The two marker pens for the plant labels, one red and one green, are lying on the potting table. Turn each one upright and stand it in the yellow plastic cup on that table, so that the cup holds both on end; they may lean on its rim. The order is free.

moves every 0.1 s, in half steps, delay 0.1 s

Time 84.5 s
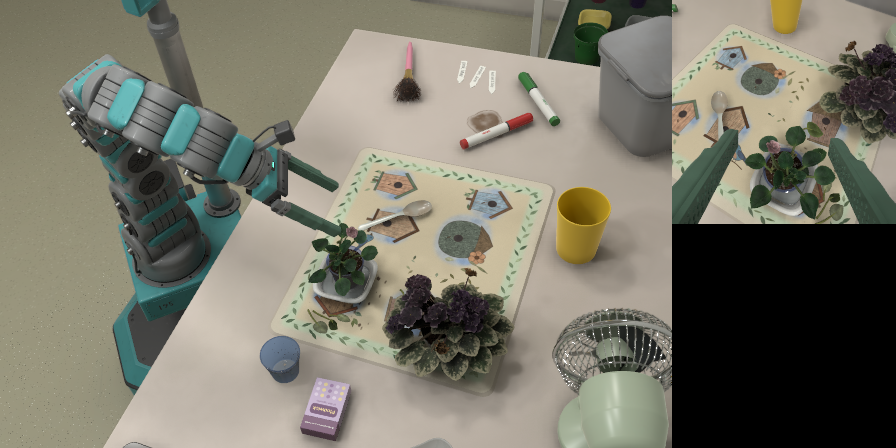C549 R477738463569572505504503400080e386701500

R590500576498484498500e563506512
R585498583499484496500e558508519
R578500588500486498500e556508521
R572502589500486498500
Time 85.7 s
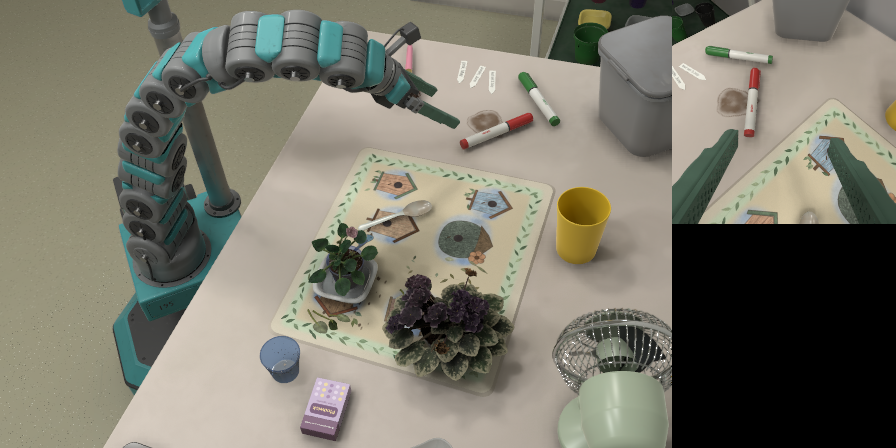C549 R523740518564573524535500406080e420705515

R519500554500492498500
R514498546
R510498533500496498500
R506496523
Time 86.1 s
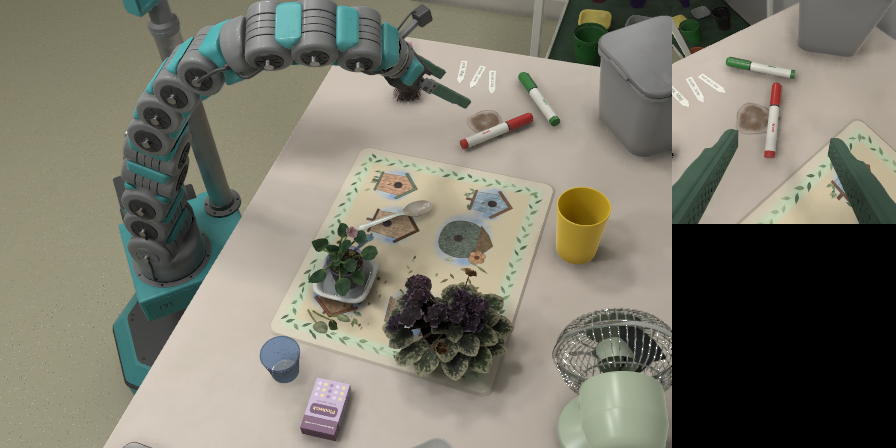C549 R528741530563572527540500408080e425706520

R503496516502498500500
hold
hold
hold
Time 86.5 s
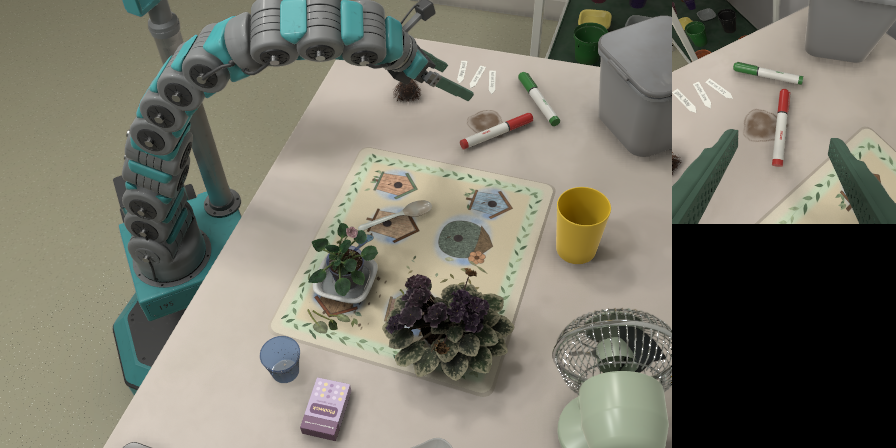C549 R529741533563572529541501409080e426706522

R498498500
hold
R496496501
hold
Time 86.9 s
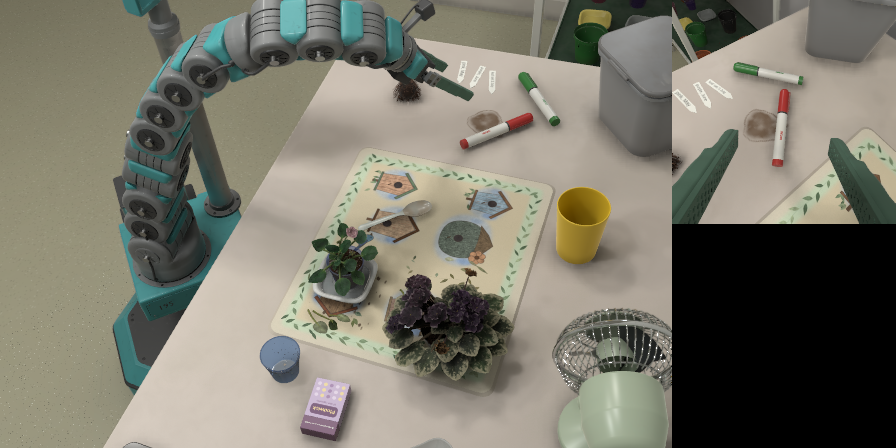C549 R529741533563572529541501409080e426706522

hold
hold
hold
hold
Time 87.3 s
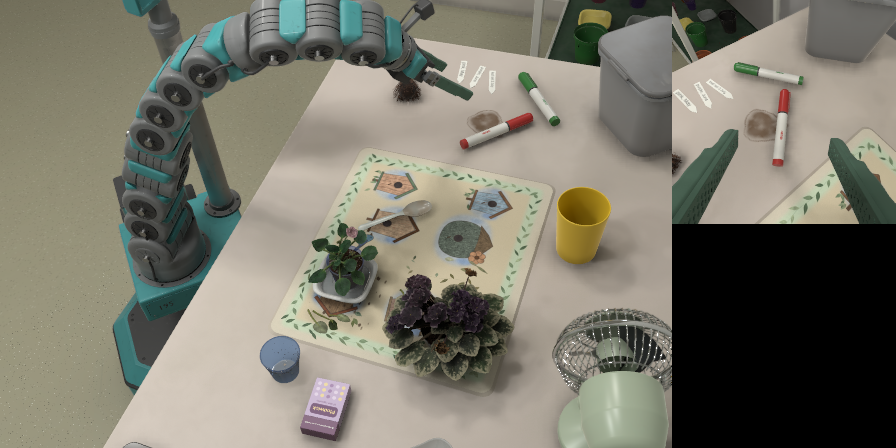C549 R528741533563572529541501409080e426706522

hold
hold
hold
hold
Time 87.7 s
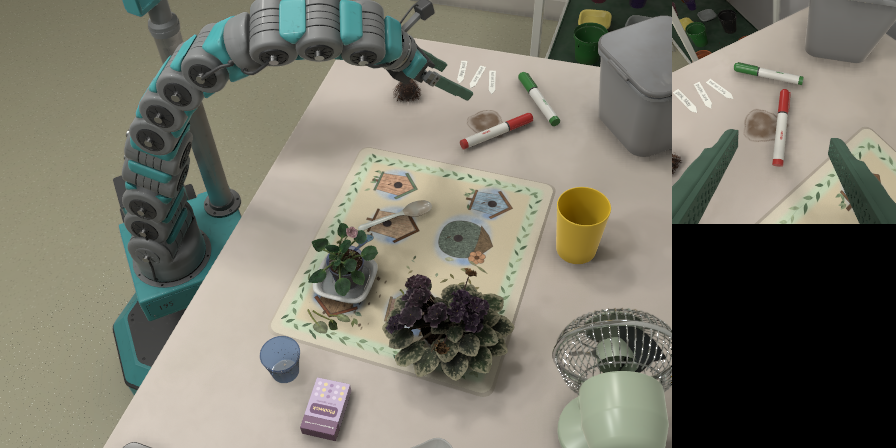C549 R528741533563572529541501409080e426706522

hold
hold
hold
hold
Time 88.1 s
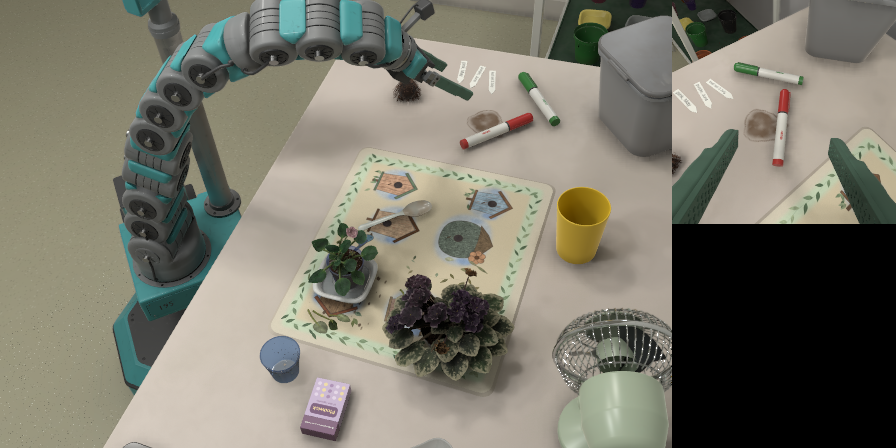C549 R528741533563572529541501409080e426706522

hold
hold
hold
R501514504498500500460
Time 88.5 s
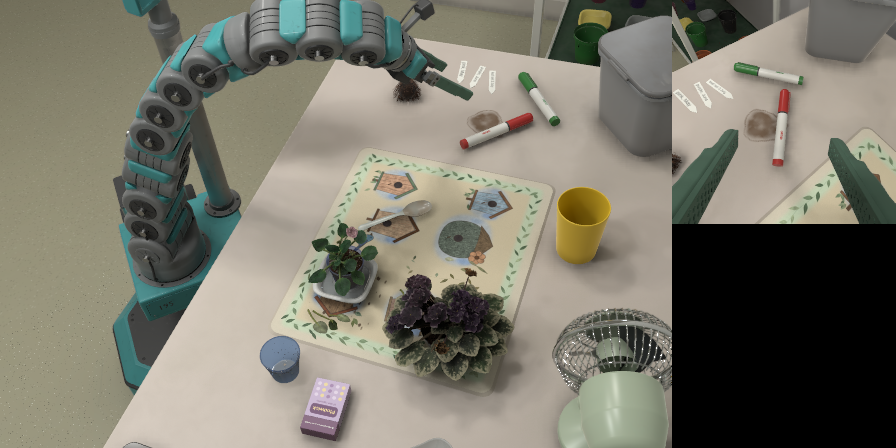C549 R528741533563572529541501409080e426706522

R507532505
R514560510497500507500
R516586511494500513500
R518596511493502517500
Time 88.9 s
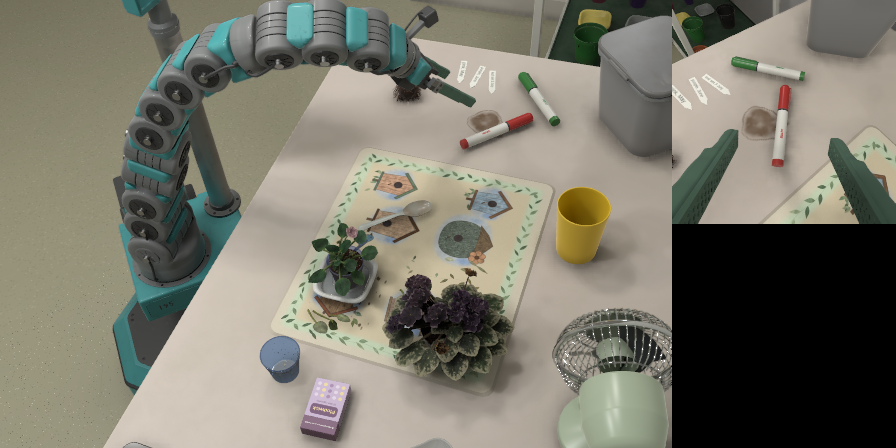C549 R530748535562574528541500409077e428708523

R515592508491502518500
R514584508492500514500
R511572506496500511500
R505550503
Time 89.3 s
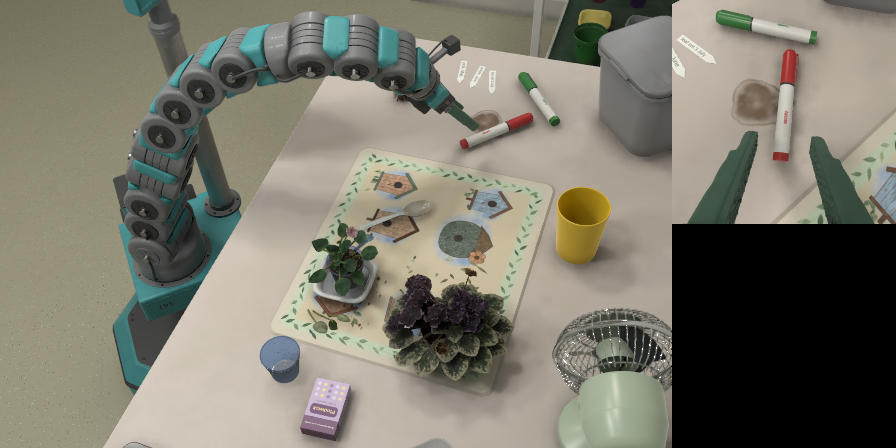C549 R535769537552582523541499409041e437714528

R502530502
R498512502
hold
hold
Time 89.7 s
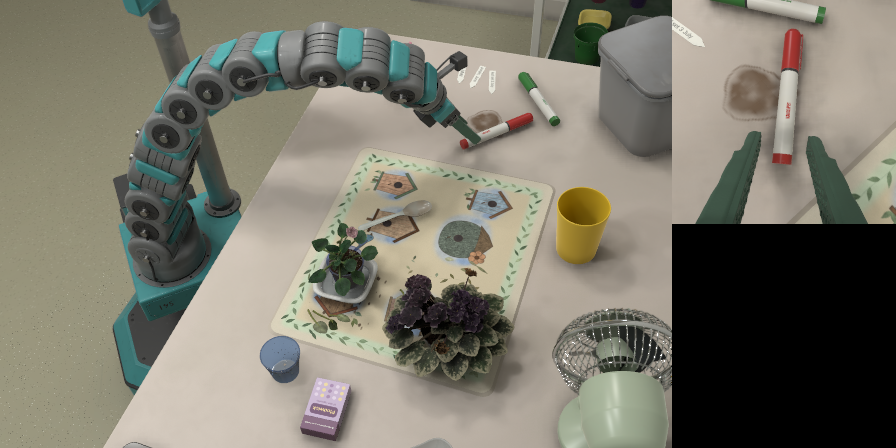C549 R536777537550584522541500409040e439717529

hold
hold
hold
hold
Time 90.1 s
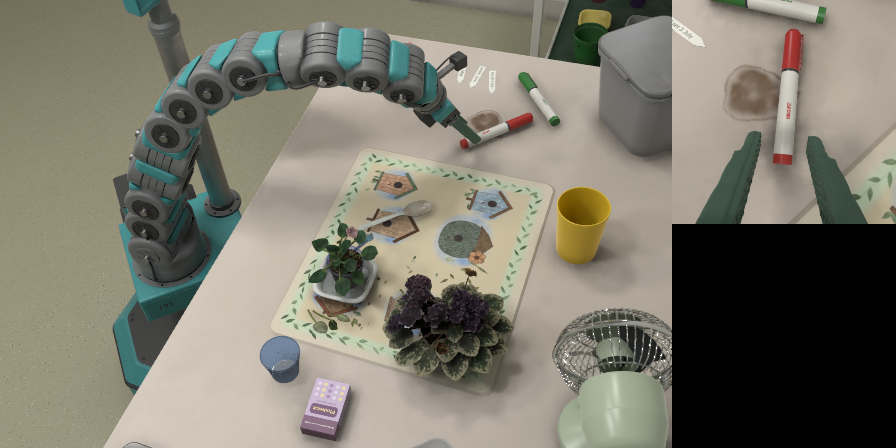C549 R536777537550584522541500409040e439717529

R500506500
R502518500500502500500
R504524501
R504526501500500502472
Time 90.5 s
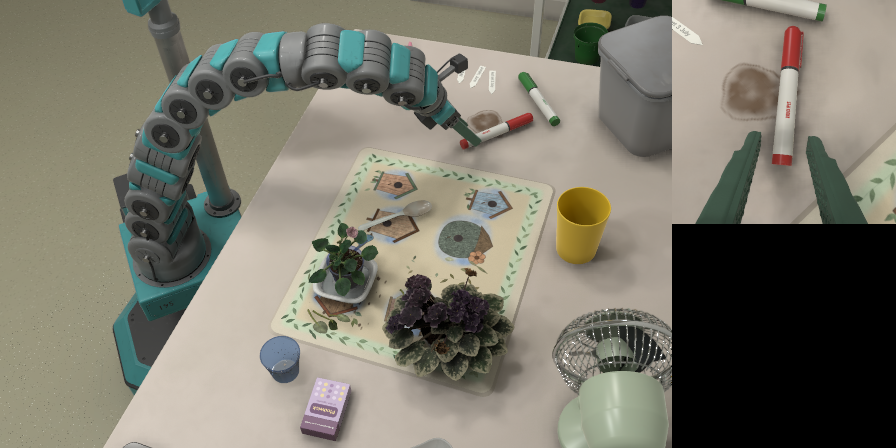C549 R536779537550584522540500408040e440717529

R500522502
R500514500
R498504500
hold
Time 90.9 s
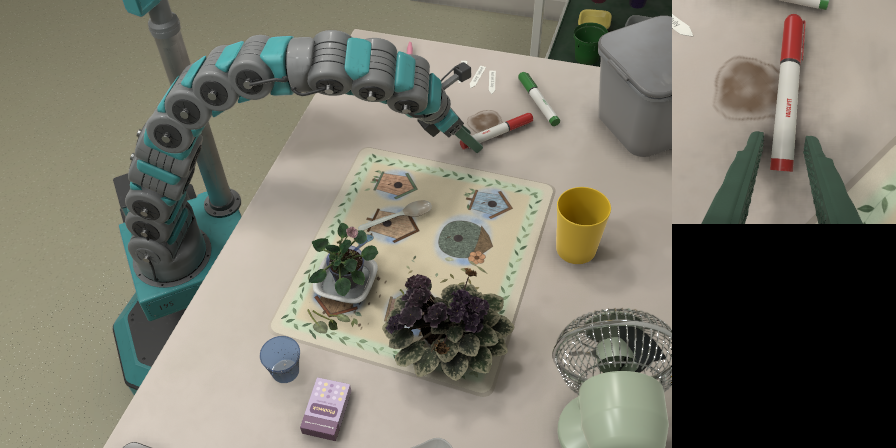C549 R537784538549584522540501408031e442719529

hold
hold
hold
hold
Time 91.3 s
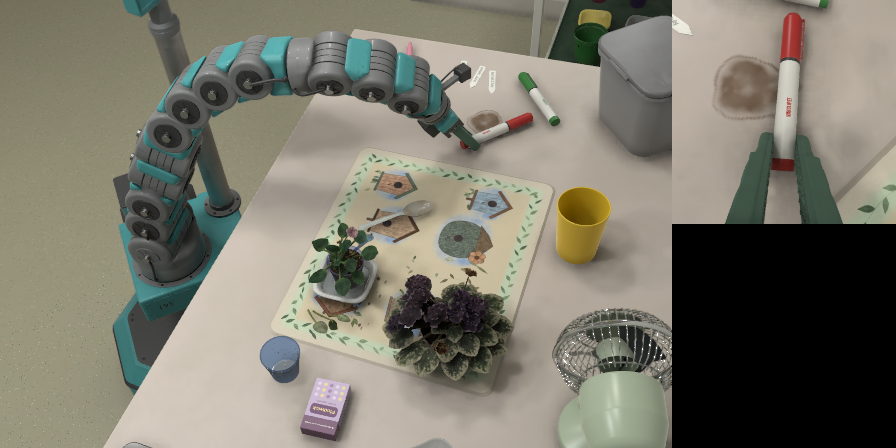C549 R537784538549584522540500408018e442719529

R498486500500502500490
R500468498498500498500
R500442490497496496500
R505418481495490493500
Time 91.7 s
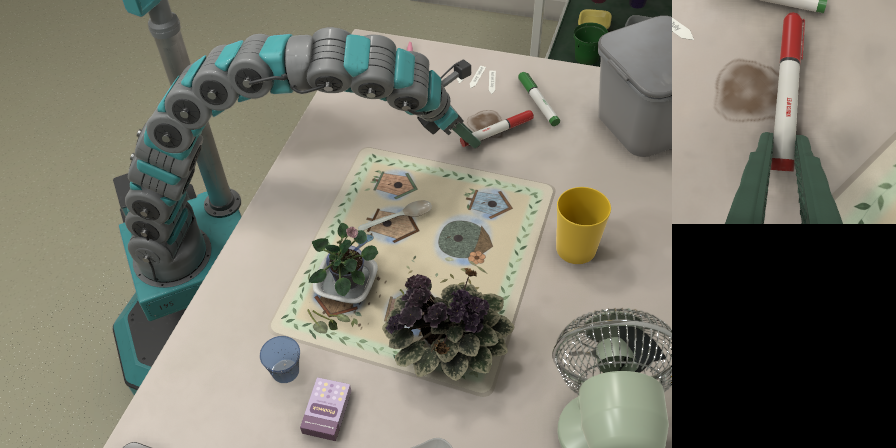C549 R537781537549584521540500408018e441718529

R513404469483476483500
R517404459471462471500
R518414450461454464500
R520422448453450461500
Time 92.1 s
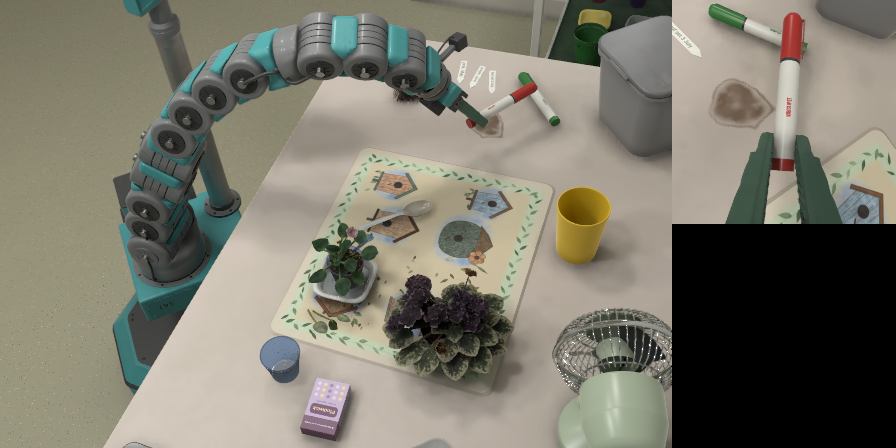C549 R540762531556580520554483418018e440715524

R523428443447452462500
R524432437443456463500
R523440435439458464500
R521442434435460466500
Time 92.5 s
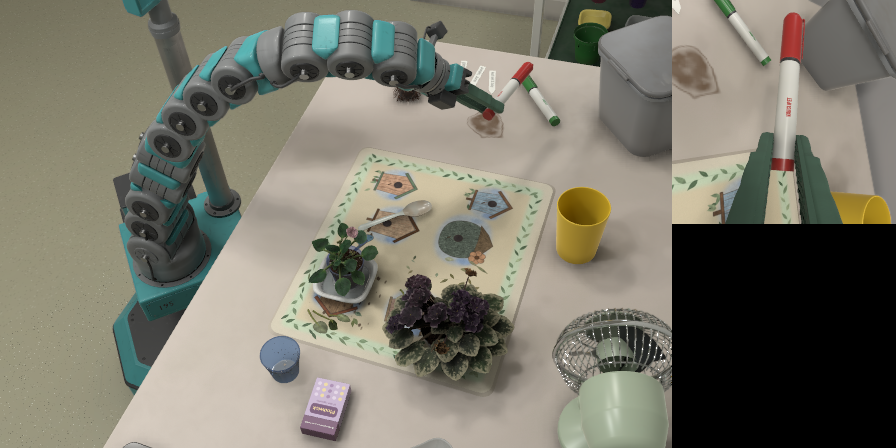C549 R545746518571569514567440457018e437712519

R523444431432464469500
R522450429430468471500
R524452427427470474500
R524456425423474477500
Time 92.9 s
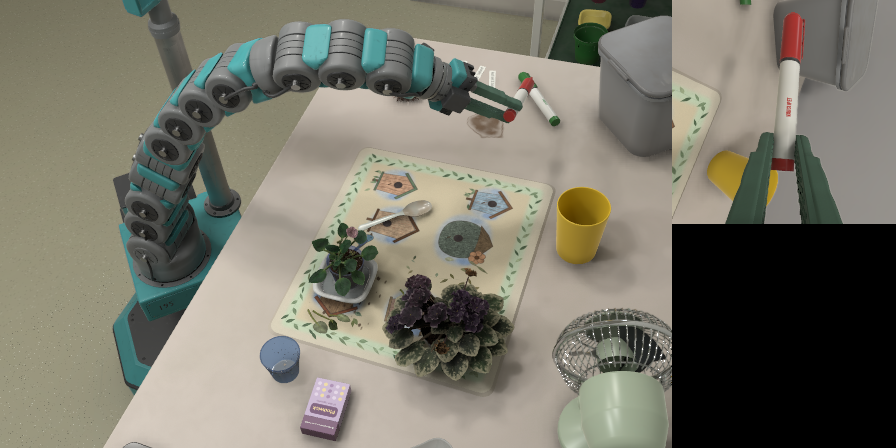C549 R551734502583556505555417512018e435712514

R525460423421478479500
R523464423420480483500
R523468419416484486500
R523474421419488487500
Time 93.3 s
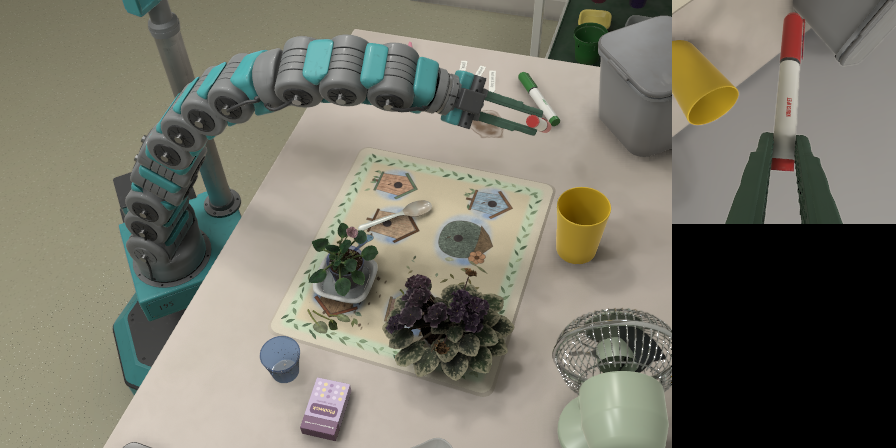C549 R557726485591541492536435567018e437715509

R522478427432492491500
R518484436448496495500
R512490453469498497500
R505494471487500498500
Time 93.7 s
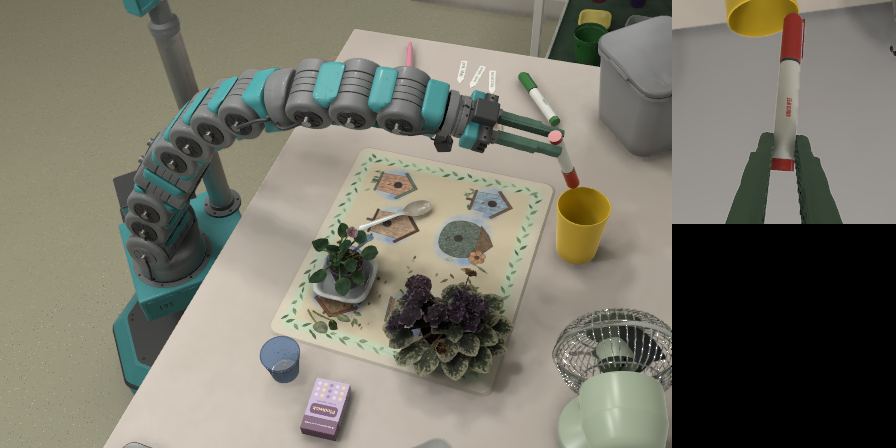C549 R562722469594528481527475593018e441719504

R502498487496500499500
hold
R498498500
hold
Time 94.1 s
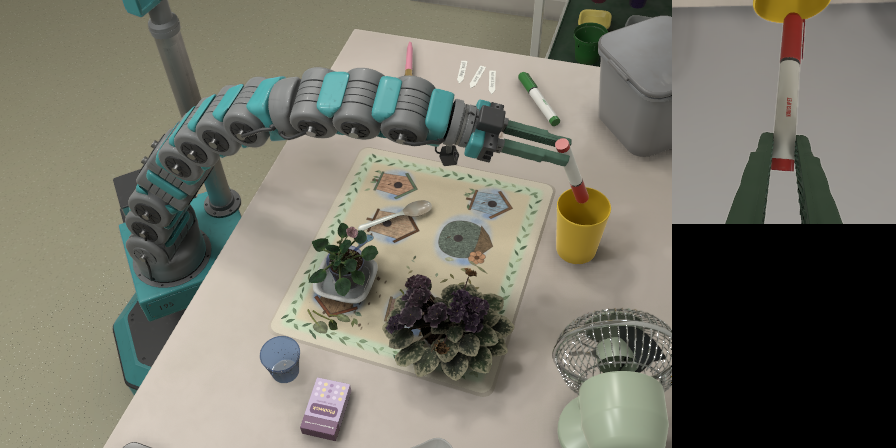C549 R563721465594526479526481595018e443720502

R498498500
hold
R498502502
R500510500500500502500
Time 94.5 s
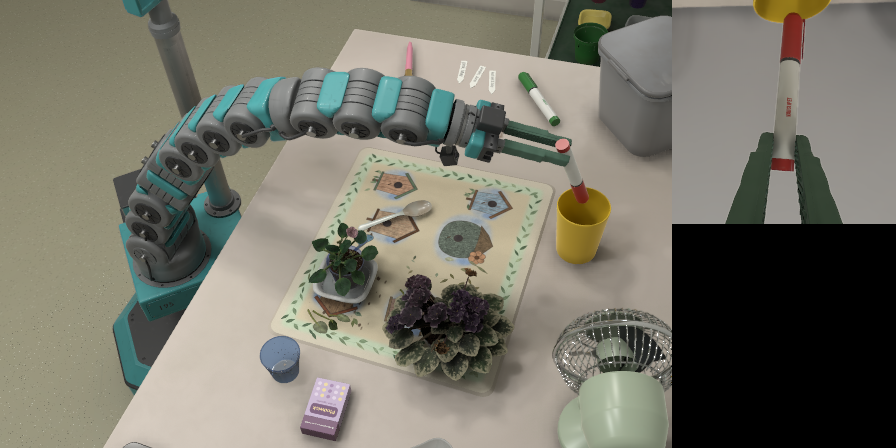C549 R563721465594527479526481595018e443720502

R504522499501500504500
R512536500500502510500
R516548501498502514500
R517554503497502517500
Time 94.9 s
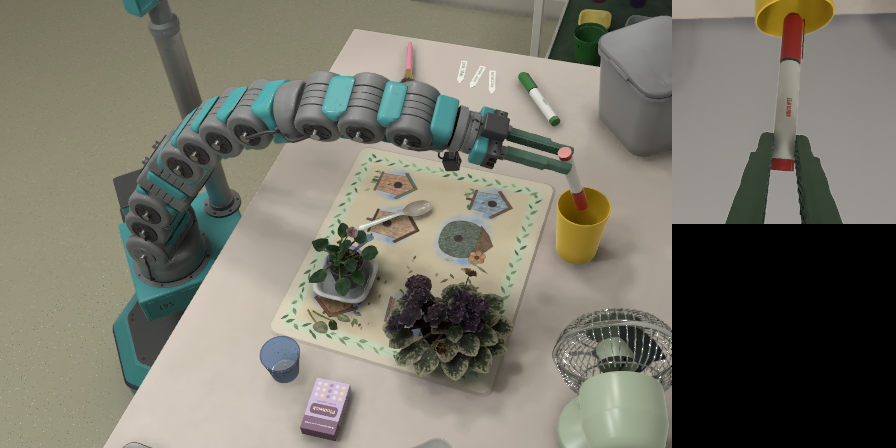C549 R565726464593530479528481594018e445722502

R513554502497502517500
R511554502498502514500
R508554501500500510500
R502548500
